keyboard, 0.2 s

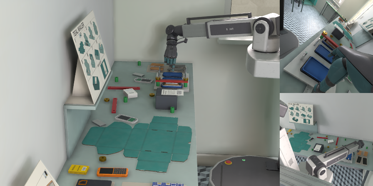R 205 876 2653, 0 100 1, -11 1 -99, 64, tips 15 -9 122, 16 103 119, 6 36 87, -9 31 78, -18 32 70. Base. Camera 941, 0 37 93, 100 0 0

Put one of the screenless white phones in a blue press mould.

> a7 r17 s2 x11 thumb 0 7 0 index 0 -6 2
